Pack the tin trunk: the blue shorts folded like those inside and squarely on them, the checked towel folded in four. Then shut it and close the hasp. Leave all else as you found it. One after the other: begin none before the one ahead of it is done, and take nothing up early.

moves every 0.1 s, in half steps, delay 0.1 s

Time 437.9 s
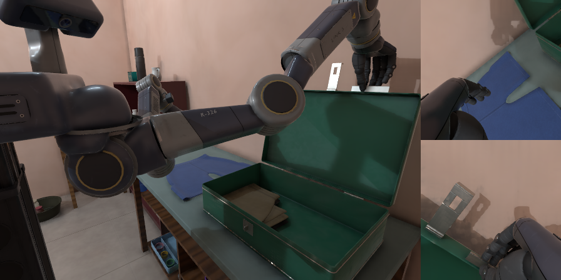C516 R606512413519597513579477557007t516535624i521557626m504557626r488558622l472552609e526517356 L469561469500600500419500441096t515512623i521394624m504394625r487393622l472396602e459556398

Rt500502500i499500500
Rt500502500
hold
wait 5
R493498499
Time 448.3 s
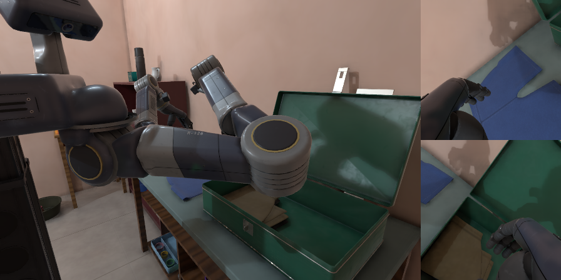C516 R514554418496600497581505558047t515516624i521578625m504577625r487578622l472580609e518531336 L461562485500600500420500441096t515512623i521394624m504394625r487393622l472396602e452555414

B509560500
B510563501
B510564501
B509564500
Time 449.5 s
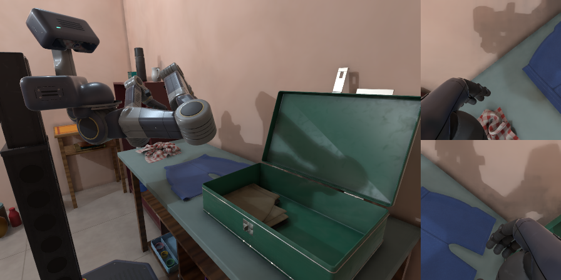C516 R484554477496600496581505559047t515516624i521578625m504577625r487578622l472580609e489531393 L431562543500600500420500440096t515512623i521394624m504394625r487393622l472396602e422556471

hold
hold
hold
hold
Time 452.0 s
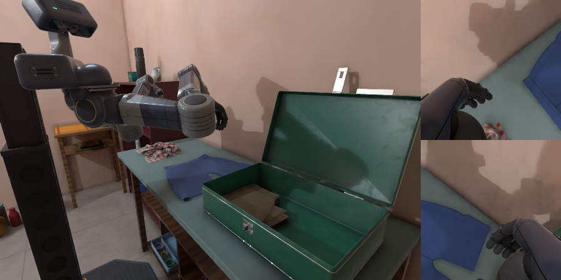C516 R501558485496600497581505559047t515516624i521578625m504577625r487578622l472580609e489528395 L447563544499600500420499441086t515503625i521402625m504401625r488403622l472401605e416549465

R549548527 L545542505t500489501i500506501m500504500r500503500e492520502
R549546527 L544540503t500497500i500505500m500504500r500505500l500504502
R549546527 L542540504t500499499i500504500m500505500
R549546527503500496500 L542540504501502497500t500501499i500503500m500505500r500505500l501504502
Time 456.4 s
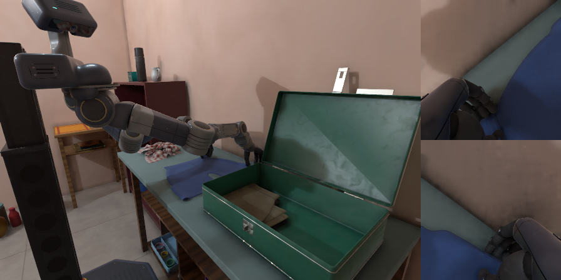C516 R546611507500600500581500558017t516535621i520566624m504569624r487569622l473571609e487549424 L488611548500600500419500441019t516465621i521433624m504430624r488431622l472429609e413564477

R497498499t500496502i500501501r500498500 Lm500502500r500504500l500504500
Rt499493502i500502501m500501501r500501500l500501500 Lt499505502r500504500
R495498498t499490503i500502501m500500501l500502500 L495498498m500502500l500503500
Rt499490502r500502500 Lt499504501r500502500
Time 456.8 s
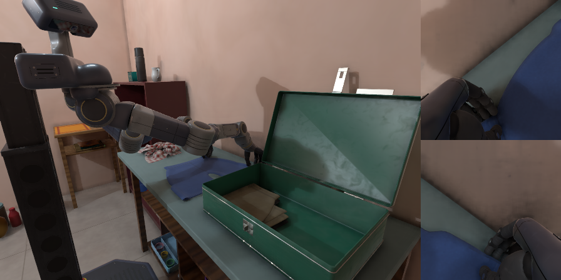C516 R547611507500600500581500558021t516532623i521567625m504569625r487567622l472569609e487549423 L488611548500600500419500441018t516466622i521434624m504432624r488435622l472433609e413564476

Rt500498501m500501500r500496500l500496500 Lt500498500i500502500m500502500
R495500498t500506499i500496499m500499500r500495500 L497500499t501493499i500504500m500503500
Rt501513497i500493498m500497499 Lr500501500l500501500
Lt500496499m500503500r500502500l500502500
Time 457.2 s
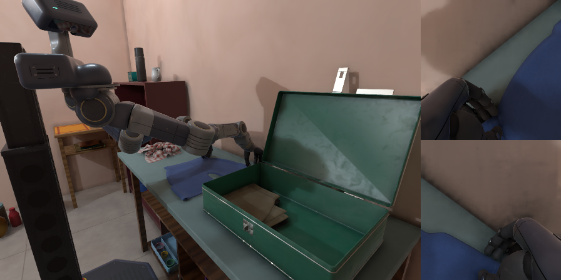C516 R546611507500600500581500558017t516534623i521564624m504567625r487564622l472566609e487549423 L487611547500600500419500441011t516462622i521437624m504435625r488437622l472435609e413564476

Rr500499500l500498500 Lt499500500r500503500l500503500
Rt500507498i500496500m500497500r500498500 L496500500t499502501r500503500
Lt499503501
Rt501511496i500492498m501495499r500498500l500498500 Lt500498500i500502500m500502500r500502500l501501500
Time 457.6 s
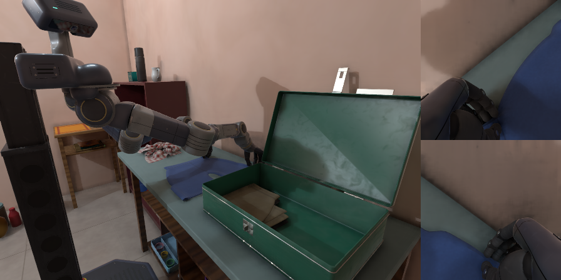C516 R546611507500600500581500558003t516544620i521559624m504564624r487562622l472564609e487549423 L487611547500600500419500441011t516463623i521438624m504436625r488440622l472438609e413564476

R495498498m500495499r500497500l500497500 L495498498t501493498i500505499m500503499
R495498498t501509496i500493498m500495499 Lt501485495i500508498m500505499l500501500
Rt501506497r500497500l500498500 Lt502484493i500510497m500506498r500501500l500502500
Rt501505499l500498500 L496500500t501488495i500508498r500502500l500502500
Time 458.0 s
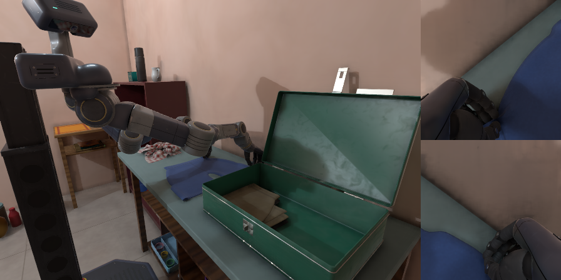C516 R546611507500600500581500558000t516549618i521557624m504559623r487559622l472561609e487550422 L487611547500600500419500441001t516457621i521441624m504439624r488441622l472439609e413564476

R496498500t501508497i499492497m500498499r500498500l500498500 Lt502485493i499510496m500505498l500502500
R495498498i499491497m500498500l500498500 Lm501506498r500502500
Rt501507497i499492497r500498500l500498500 Lt501486494i499510497l500502500
Rt501505498i500493498 Lt501487495i500510497m500505499l500501500
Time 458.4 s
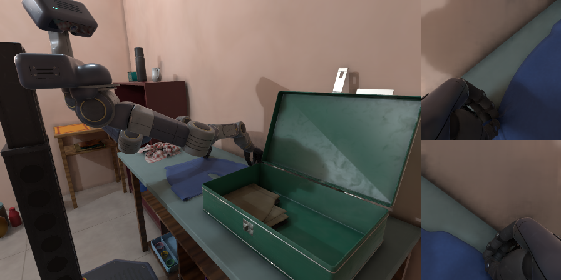C516 R545611507500600500581500558000t515550619i521557624m504558624r487556622l472558609e487550422 L487611547500600500419500441000t516456621i520441624m505441624r488444622l472442609e412564476

Rt502507497i500491497m500497499 Lt502484493i500512496m500506498r500501500l500501500
Rt502510496i499490497r500499500l500499500 L496500500t502481491i500513495m500507497l500501500
Rt503512495i499489496m500496499 Li499514495r500502500
R495498498t503514493i499487495r500499500l500499500 L495500498
Rt503515493m501495499r500498500l500498500 Lt502480490m500508497l500501500
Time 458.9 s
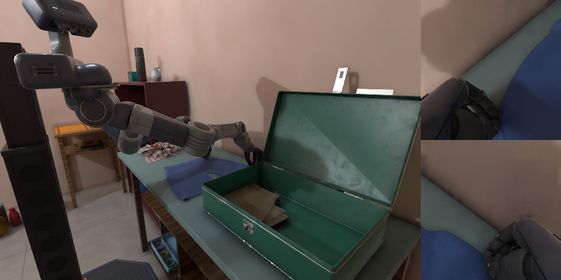C516 R545611507500600500581500558000t515550620i521556624m504557624r487555622l472557609e487550422 L486611547500600500419500441000t516456622i521441625m504441624r488446622l472443609e412565475

Ri499487495m501495498
Ri499486495
Rt504515492m500494498r500499500l501499500 Li500515494
Rt504516492i499485494
Rr500499500l500499500 Lm501508497
Rr500499500 Lt502479490l500501500
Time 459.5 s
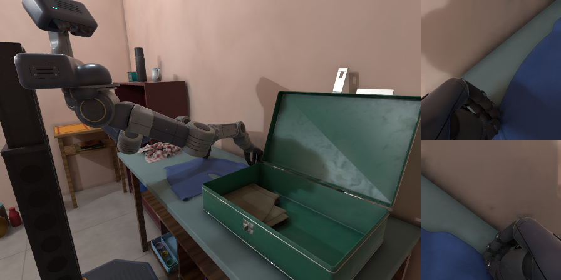C516 R545611506500600500581500558000t514550620i520556625m504556624r487553622l472554609e487550422 L486611547500600500419500441000t517456622i522442625m504442625r488446622l472444609e412565475

Rt504517491m501494497l500499500 Lr500501500
R497492499i500485494 L497492499
R497484499 L497484499
R497478499 L497480499e509486496
R495474498r500499500 L495476498
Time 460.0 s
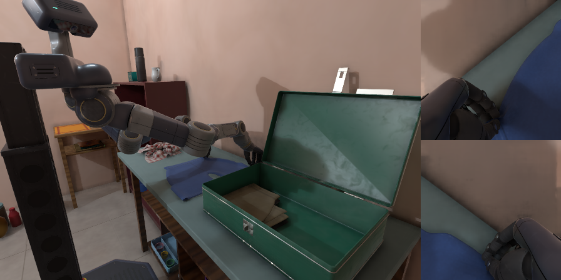C516 R545609506500600500581500558000t514551620i521555625m505556624r487552622l472554609e487549421 L486609547500600500419500441000t517456622i522441625m504442625r488447622l472445609e413563474

R492472497 L492472497
R491474495 L492474497
R495482498 L495484498
R497492499
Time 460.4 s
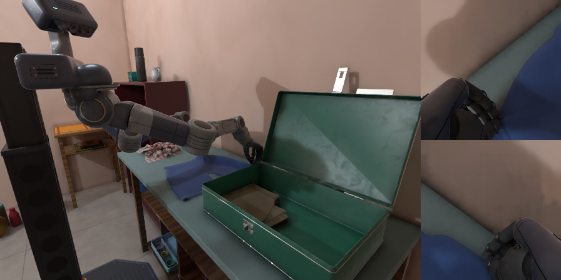C516 R544604505500600500581500558000t514551620i522555625m505556624r487551622l472554609e488547419 L485604546500600500419500441000t517456622i522441625m504442625r488447622l472445609e413562473

hold
L496498502
hold
hold
hold
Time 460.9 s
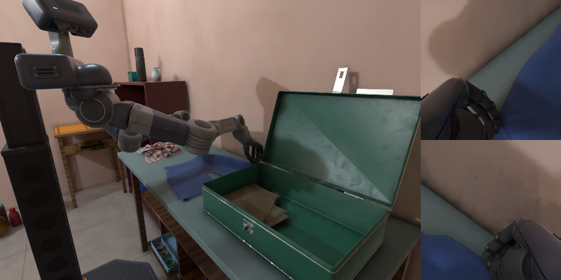C516 R544604505500600500581500558000t514551620i522555625m505556624r487551622l472554609e488547419 L485604546500600500419500441000t517456622i522441625m504442625r488447622l472445609e413562473

L498498501e494518514
Le485538528
Le481544534
Le480540537
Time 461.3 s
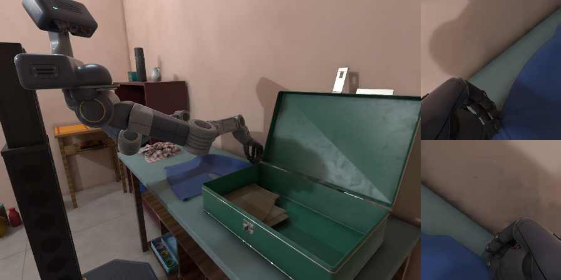C516 R544604506500600500581500558000t514551620i522555625m505556624r487551622l472554609e488547419 L485603546500600500419500441000t517456622i522441625m504442625r488447622l472445609e410568477

Le481538538
Re503492505 Le482534540
Le482530540
Le483526542
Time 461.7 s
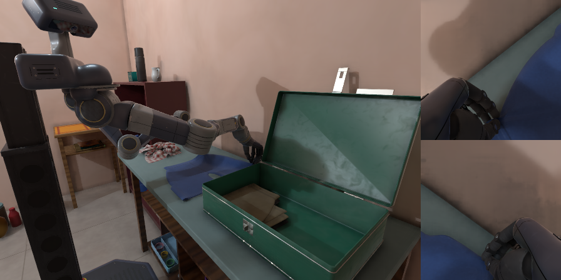C516 R544604506500600500581500558000t514551620i522555625m505556624r487551622l472554609e488546419 L485603546500600500419500441000t517456622i522441625m504442625r488447622l472445609e406576485

Le483524542
Re497510508 Le487518533
R496498502e489528510
Re485538514
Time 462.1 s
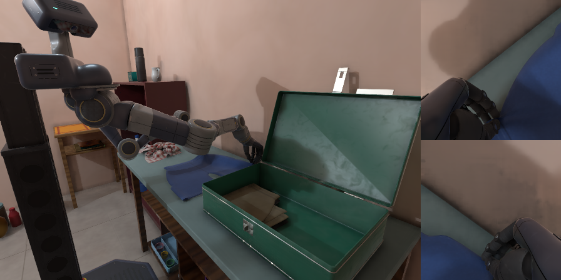C516 R544604506500600500581500558000t514551620i522555625m505556624r487551622l472554609e487549419 L485604546500600500419500441000t517456622i522441625m504442625r488447622l472445609e402580492

Re481540516
Re480540519
Re479538521
Re479536521
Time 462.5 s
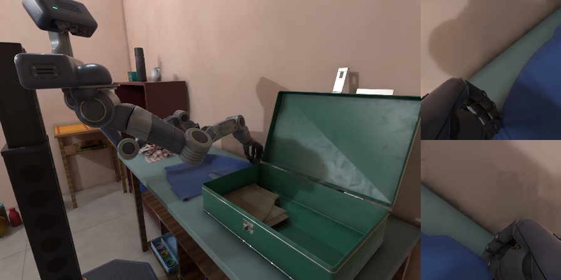C516 R544604506500600500581500558000t515551620i522555625m505556624r487551622l472554609e483558422 L485604546500600500419500441000t517456622i522441625m504442625r488447622l472445609e402580492

Re478532524
Re477530527
R497496499e477526527
R493474495501498497500e488516512 L497490499501500497500
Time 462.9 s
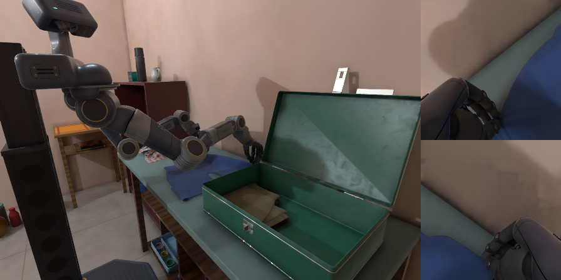C516 R544604506500600500581500558000t515551620i522555625m505556624r487551622l472554609e478565427 L485604546500600500419500441000t517456622i522441625m504442625r488447622l472445609e403580492

R488442493502496495500 L496478497504500494500
R482434486502496495500 L490472494505500493500
R476440483503496496500 L487470491505500493500
R472450478503496496500 L483472488504500494500
